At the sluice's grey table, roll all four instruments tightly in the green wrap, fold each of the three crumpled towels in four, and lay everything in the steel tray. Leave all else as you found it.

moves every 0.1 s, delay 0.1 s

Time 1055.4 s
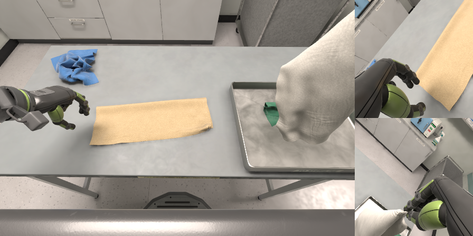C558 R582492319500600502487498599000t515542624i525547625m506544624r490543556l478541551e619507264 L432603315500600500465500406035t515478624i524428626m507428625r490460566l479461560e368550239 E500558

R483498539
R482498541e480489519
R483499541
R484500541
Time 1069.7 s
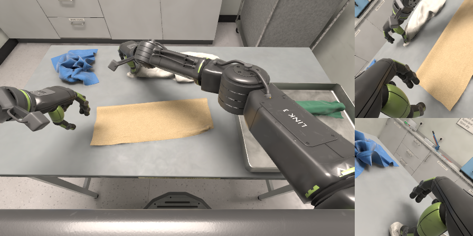C558 R453620388475593526450465579055t515512624i524582626m507582626r490540566l478539559e538570312 L432604314500600500465500406035t515478624i524428626m507428625r490460566l479461560e369550239 E500558

R502492498
R502488497
R502485497
R502481496t500501500
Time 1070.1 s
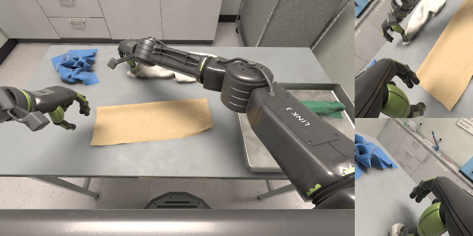C558 R453617387475593526451465579056t515511624i524582626m507582626r490540566l479539559e540569312 L432604314500600500465500406035t515478624i524428626m507428625r490460566l479461560e369550239 E500558

R503477495e508486505
R504471494
R504469494
R502479496
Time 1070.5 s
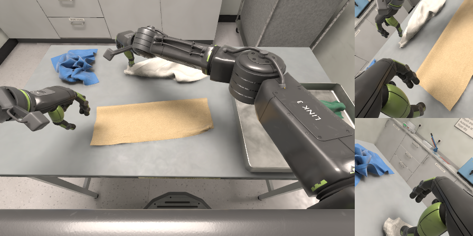C558 R454608386476593526451465579055t515512624i524582626m507582626r490540566l479539559e544563315 L432604314500600500465500406035t515478624i524428626m507428625r490460566l479461560e369550239 E500558

R502492498
hold
hold
R502498497500499499500 L504499499500501500500t500506500i500494500m500494500
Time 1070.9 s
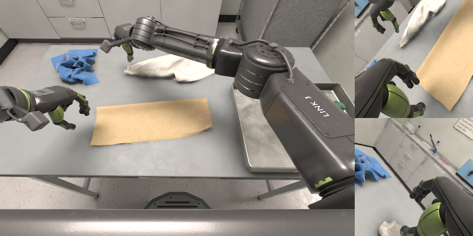C558 R454603385476593526451465580055t515512624i524582626m507582626r490540566l479539559e546561315 L432604314500600500465500406035t515478624i524428626m507428625r490460566l479461560e369550239 E500558

R504497494499497498500 L506499499500503500500t500510500i500490500m500491500
R507496490498494497500 L511498500500507500500
R510495487497491496500 L515498500500510500500
R512494484496489494500 L519499500501512501500
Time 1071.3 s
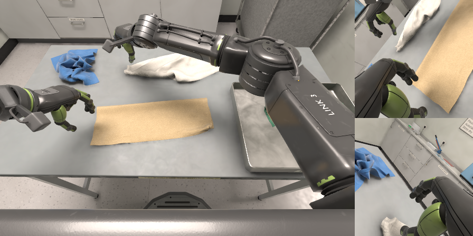C558 R456602383477594523446468578055t515512624i524582626m507582626r490540566l479539559e548559316 L435604315500600500460500408051t515486624i524420626m507420625r490460566l479461560e369550241 E500558

R513493482496488493500 L520499500501513500500
R513492481496487492500 L521498500500515500500
R514493480495487492500e512488501 L522498500500515500500
R514493480495486492500e510489501 L522498500500514500500e504495521
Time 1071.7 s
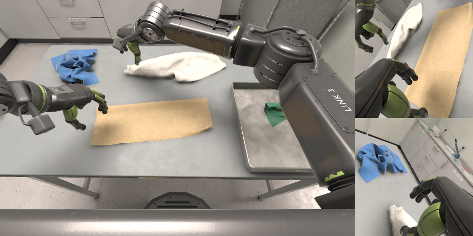C558 R462600374485598513428480566055t515512624i524582626m507582626r490540566l479539559e555555317 L444603315500600500440500420054t515488624i524418626m507419625r490460566l479461560e370550248 E500558

R514494480495486492500e508492501 L522499500500514500500e504494520
R513494480495486493500 L522499500500515500500e505495522
R513496479496486493500 L522499500500515500500e507495523
R513498480497486495500 L523500500500515499500e508495524
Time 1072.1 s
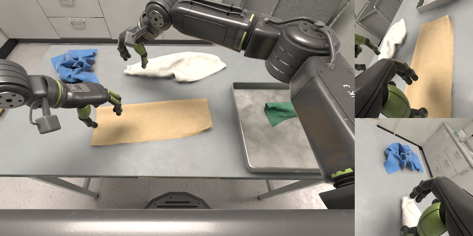C558 R468598365494600504414493551055t515512624i524582626m507582626r490540566l479539559e559552317 L453603315500600500424500435054t515488624i524418626m507419625r490460566l479461560e372548258 E500558

R513504479497486496500 L523503500500515499500e508499524
R512508479498486498500 L525506500500514500500e510500527
R511512479499485499500 L526508500501514500500
R511515479500484500500 L526509500501515499500
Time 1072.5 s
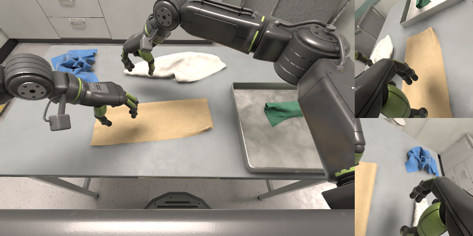C558 R473601357499600500405499531055t515512624i524582626m507582626r490540566l479539559e564553317 L463606316500600500411500454054t515488624i524418626m507419625r490460566l479461560e375546269 E500558

R511516479500484501500 L526509500500515499500
R510516479500484501500 L525508500500514499500
R510515479500485500500 L525508500501514499500
R510513481500487500500 L523508500501513499500
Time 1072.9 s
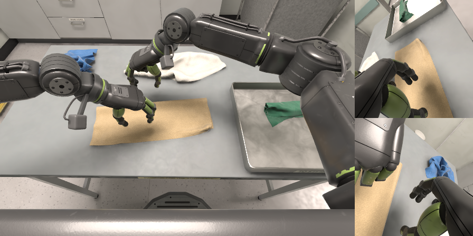C558 R477608347498600500400498507055t515512624i524582626m507582626r490540566l479539559e570560315 L474610316501600500403501475054t515488624i524418626m507419625r490460566l479461560e382547281 E500558

R508511484500488501500 L520507500500511499500
R506508489500491500500 L514504500500508499500
R504505492500495500500 L508502499500505500500e507500509
R502501496500498500500 L504500499e504498504
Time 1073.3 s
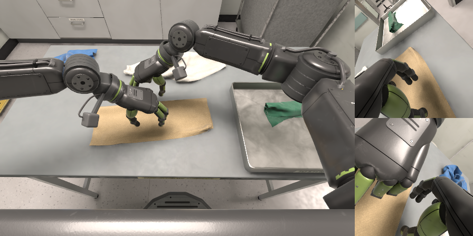C558 R480612342498600500400498491055t515512624i524582626m507582626r490540566l479539559e572564314 L481613317503600500401502490054t515488624i524418626m507419625r490460566l479461560e387550289 E500558

R501500498 Le501499501
hold
hold
R501501499 L501502499
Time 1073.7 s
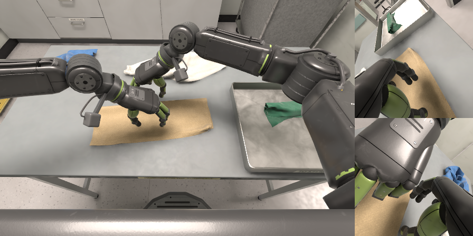C558 R480613341498600500400498490055t515512624i524582626m507582626r490540566l479539559e573565314 L482613317502600500400502491054t515488624i524418626m507419625r490460566l479461560e389549290 E500558

R501504499 L501505499
R501509500 L501509499
R501512500 L502512499
R501514499e499505499 L502513499
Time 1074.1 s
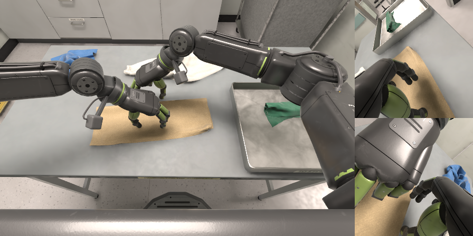C558 R480616341498600500400498491055t515512624i524582626m507582626r490540566l479539559e573566314 L482616317502600500400502491054t515488624i524418626m507419625r490460566l479461560e389550290 E500558

R501513499 L501512499
R501510499 L501510499
R501508499 L501507499
R501505499 L501504499
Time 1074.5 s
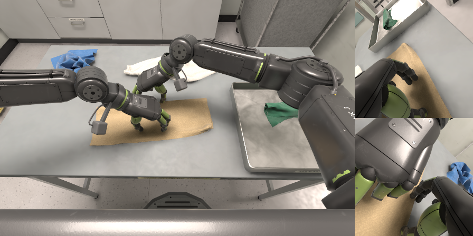C558 R480622341498600500400498491055t515512624i524582626m507582626r490540566l479539559e572569313 L482622317502600500400502491054t515488624i524418626m507419625r490460566l479461560e390553291 E500558

R501502499 L501502499
R501502499 L501502499
R501503499 L501503499
R501503499 L501503499
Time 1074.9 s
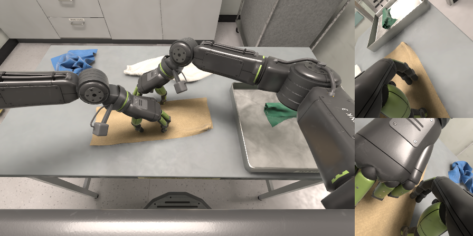C558 R480624341498600500400498491055t515512624i524582626m507582626r490540566l479539559e572570313 L482623317502600500400502491054t515488624i524418626m507419625r490460566l479461560e390554291 E500558

R501502499 L501502499
hold
L500502499
hold
Rt501500501i499500500m499500500
Rt501505501i499495500m500495500 L501502499500500499500t500493500i500505500m500505500
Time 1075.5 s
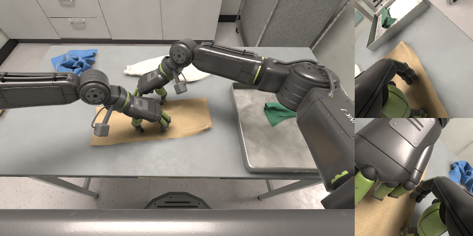C558 R480624342498600500400498490055t515512624i524582626m507582625r490540566l479539559e572570313 L482624317502600500400502491055t515488624i524418626m507419625r490460566l479461560e390554292 E500558

Rt500505500i500495500
Ri500495500m500495500 L500502499i500505500m500505500
Ri500495500m500495500 Li500505500m500505500
Rt500504500i500495500m500495500 Lt501496500i500505500m500505500
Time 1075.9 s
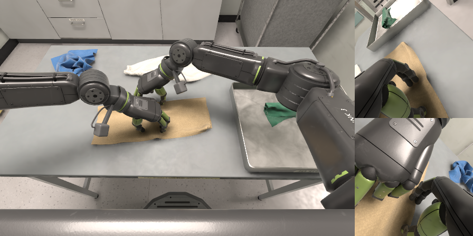C558 R480624342498600500400498490047t515515624i524577626m506577625r490540566l479539559e572570313 L482624317502600500400502490046t514485624i524423626m507424625r490460566l479461560e390555292 E500558

Rt500504500i500494500m500495500 Lt501496500i500506500m500505500
Rt500505500i500494500m500495500 Lt501501500i500506500m500505500
Rt500505500i500494500m500495500 Li500506500m500505500
Rt500505500i500494500m500495500 Li500506500m500505500
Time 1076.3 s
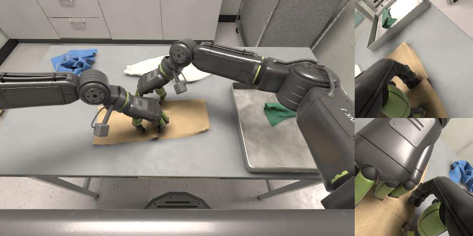C558 R480624342498600500400498490037t515518624i524570626m506570626r490540566l479539559e572570313 L482624317502600500400502491039t514484624i524430626m507430625r490460566l479461560e390555292 E500558

Rt500505500i500494500m500494500 Li500506499m500505500
Rt500505500i500494500m500494500 Li500506500m500505500
Rt500506500i500494500m500494500 Li500506500m500505500
Rt500506500i500494500m500494500 Lm500505500
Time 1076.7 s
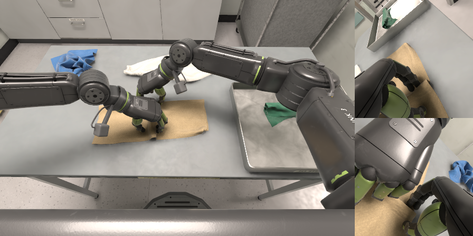C558 R480624342498600500400498490026t515522625i524563626m506563626r490540566l479539559e572570313 L482624317503600500400503491033t514485624i524436626m507437625r490460566l479461560e390555292 E500558

Rt500506500i500494500m500494500 Li500506500m500505500
Rt500506500i500494500m500494500 Li500506500m500505500
Rt500506500i500493500m500494500 Li500506500m500505500
Rt500506500i500493500m500494500 Li500507500m500505500
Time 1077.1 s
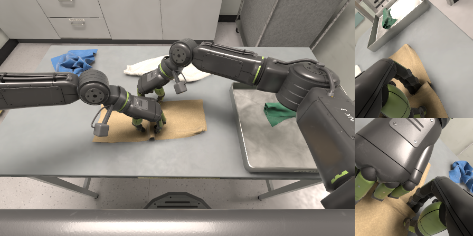C558 R480624342498600500400498490013t515528625i524556626m506556626r490540566l479539559e572570313 L482624317503600500400503491027t515485624i524443626m507443625r490460566l479461560e390555292 E500558

Rt500507500i500493499m500494500 Li500507499m500505500
Rt500508499i500494498m500493499 Li500507499m500505500
Rt500509499m500494499 Li500506499m500505500
Rt501514496i498493497m499493496r500500499l500500499 Lm500505500
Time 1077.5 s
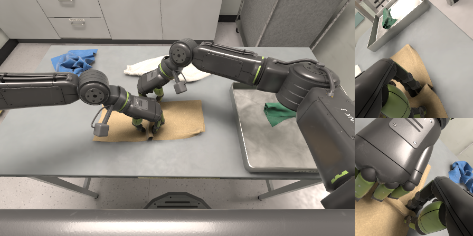C558 R480624342498600500400498490004t515532625i525550626m507551626r490540566l479539559e572570313 L482624317503600500400503490020t515484624i524450625m507449625r490460566l479461560e390555292 E500558

Rt502524491i495488495m498489493r500500497l500500497 Lt501486499i498504499m499504498r500500499l500500499
Rt504532486i494484493m498485491 Lt502475496i497508497m499508495r500500497l500500497
Rr500500497 Lt503466491i495512494m498512492l501500497
Rr500500497l501501498 Lt504472492i496511495m498512494r500500497
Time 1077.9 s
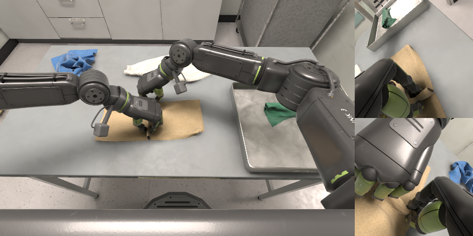C558 R480624341498600500400497490000t515535625i523549625m505549626r490540564l479539557e572570313 L482624317503600500400503491001t514472623i522456623m506455623r490460564l479461558e390555292 E500558

Ri496484493l501501498 Lt503475492r500500497l501499497
Rr500500497l501501498 Li496508496
Rr500500497l500500498 Lt503474491r500500497
Rl500500498 Lt503474491i496511494r500500497l500500498
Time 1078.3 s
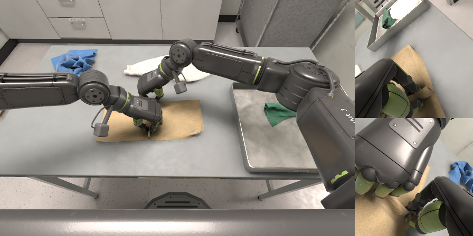C558 R480624341497600500400497490000t515535625i524548625m506549626r490540560l479540554e572570313 L482624317503600500400503491000t514470623i521455624m506455624r490460561l479460555e390555292 E500558

Rr500501497l500500498 Li498513494l500500498
Rl500501498 Lm498511493r500499497l500500498
Li496512494l500499498
Rr499501499 Lt503474490
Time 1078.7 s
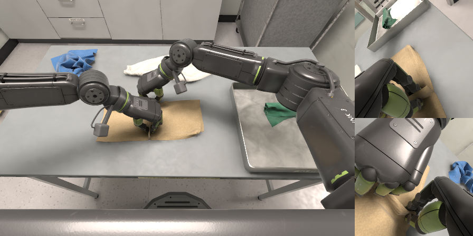C558 R480624341497600500400497490000t515535625i524548625m506549626r490541557l479541552e572570313 L482624317503600500400503491000t515470623i523455624m506455624r491460558l479460552e390555292 E500558

Rl500501499 Lr499499499
Rr500501499 Lt503474491l500499499
Rr500501499 Lr499498499
hold
hold
Rr500501500
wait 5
R502497500 L501497498
R502492500 L501492498
R501488500 L501488498e500493500
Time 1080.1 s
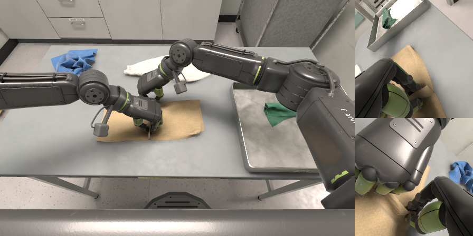C558 R480624341498600500400498490000t515535625i524548625m506549626r490543556l478542551e572570313 L482623317503600500400503491000t515469623i524455624m506455624r490457556l478458551e390554291 E500558

R501487499t503531487 L500487498e500490500
R501487498 L500487498e499493499
R501487499 L501488499
R501488500 L501488499
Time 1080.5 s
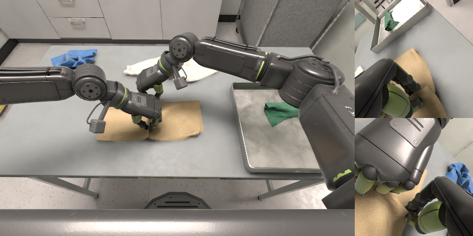C558 R480619341498600500400498491000t515535625i524548625m506548625r490543556l478542551e573568313 L482619317503600500400503491000t515469623i524455624m506455624r490457556l478458551e389551291 E500558

R501488500 L501488499
R501492499 L501492498
L501497498
hold
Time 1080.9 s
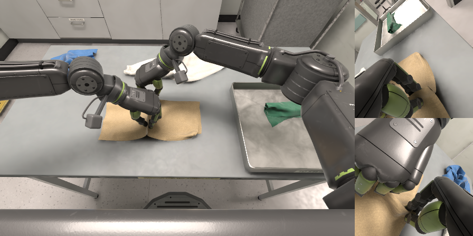C558 R480615341498600500400498491000t515535625i524548625m506548625r490543556l478542551e573566314 L482614317503600500400503491000t515469623i524455624m506455624r490457556l478458551e389550290 E500558

hold
R501496500 L501496499
R502492499 L502492499
R503486499i494486493 L502486498500501500500
R504481499500501500500e505487501 L503482498500502500500
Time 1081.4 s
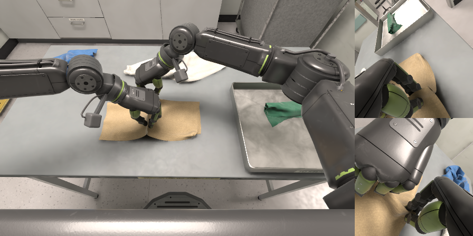C558 R480613341498600500400498491000t515535625i524548625m506548625r490543556l478542551e573565314 L482613317503600500400503491000t515469623i524455624m506455624r490457556l478458551e389549290 E500558

R505475499500502500500 L504477499
R506473499500502500500m499486492 L504474499500502501500
R506471499500502500500i493486494 L504472498500502501500
R506471499500502500500 L504472498500502500500e503485501
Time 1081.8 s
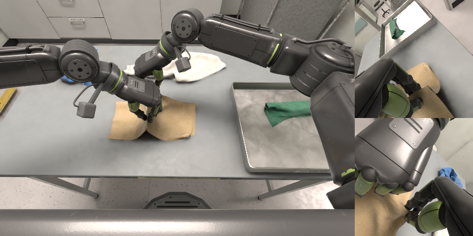C558 R482604341498600500400498493000t516536625i526548625m506548625r490543556l478542551e575559314 L483604317503600500400503493000t515469623i524455624m506455624r490457556l478458551e389546291 E500558

R507470499 L505471499e504486502
R509469499500502500500i495484493 L507470499500502500500e504487503
R511468500 L509469499
R512468499500501501500 L510469498500502500500
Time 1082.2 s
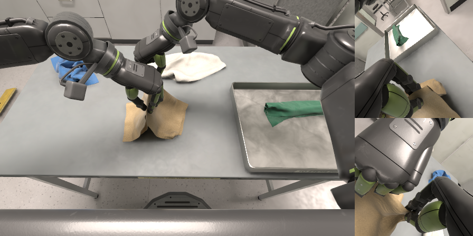C558 R485591341498600500400498496000t516536625i523549625m506547625r490543556l478542551e578553314 L485591317503600500400503496000t515469623i524455624m506455624r490457556l478458551e390539291 E500558

R513468499500501500500 L511468498
R513467499500502500500 L511468499500501500500
R512467499500502500500e507483497 L511468499500501500500
R512468499e505482497 L511469498500502500500
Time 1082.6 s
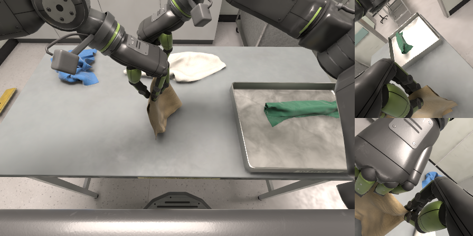C558 R490577341498600500400498498000t517536625i525548625m506547625r490543556l478542551e581546313 L489578316503600500400503498000t515469623i524455624m506455624r490457556l478458551e394534293 E500558

R511472499500501500500e505486497 L510472498
R510476499e504488497 L508477498500501501500
R507482500500501500500 L506482499
R505489500 L504489499
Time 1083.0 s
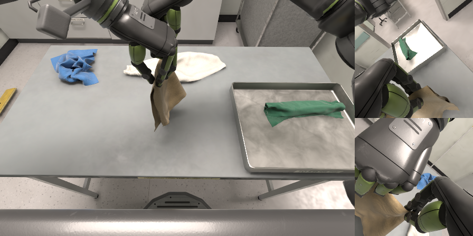C558 R494565341497600500400497500000t517536625i525548625m506547625r490543556l478542551e584539312 L493566316502600500400502501000t515469623i524455624m506455624r490457556l478458551e398528296 E500558

Rm498487492 L502494499
hold
hold
Rt502530487
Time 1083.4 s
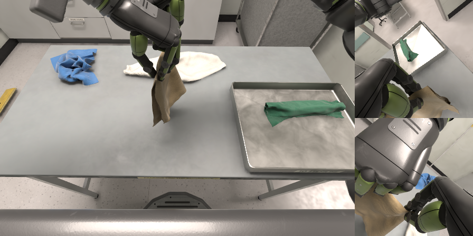C558 R495562341498600500400498501000t517536625i525548625m506547625r490543556l478542551e584538311 L494563317502600500400502501000t515469623i524455624m506455624r490457556l478458551e399526296 E500558

hold
hold
B499497500
B498489500
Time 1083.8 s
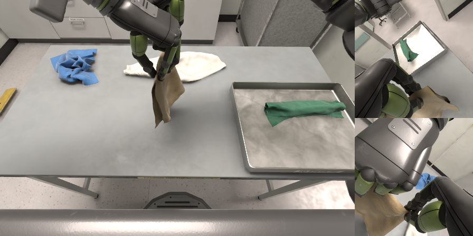C558 R495562341498600500400498501000t517536625i525548625m507547625r490543556l478542551e584538311 L494563316502600500400502501000t515469623i524455624m506455624r490457556l478458551e399526296 E500558

B496480500
R505499498 L505499498500500500500 B495471500
B493463500
B492456501
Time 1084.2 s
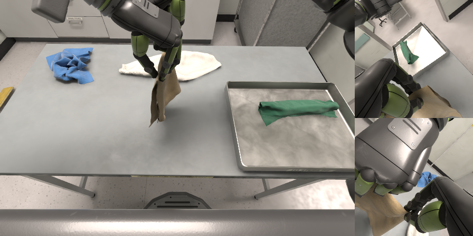C558 R496562341498600500400498501000t517536625i525548625m507547625r490543556l478542551e586538311 L495563316503600500400503501000t515469623i524455624m506455624r490457556l478458551e401526296 E500558

B491450501
B490445501
B488440500
B488437500
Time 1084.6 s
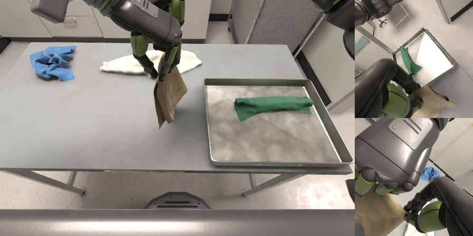C558 R495563341498600500400498501000t517536625i525548625m507547625r490543556l478542551e585538311 L495563316503600500400503501000t515469623i524455624m506455624r490457556l478458551e400527296 E500558

B488435500
B488435501
B487435501
B488436501
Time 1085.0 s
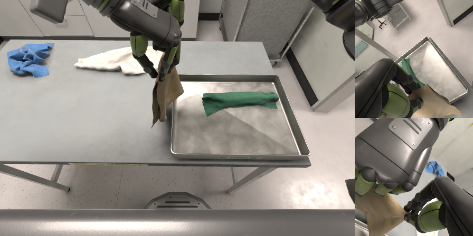C558 R495563341498600500400498501000t517536625i525548625m507547625r490543556l478542551e584538311 L494563316503600500400503501000t515469623i524455624m506455624r490457556l478458551e399527296 E500558

B489439500
B489443500
L499500499 B490448500
B491454501
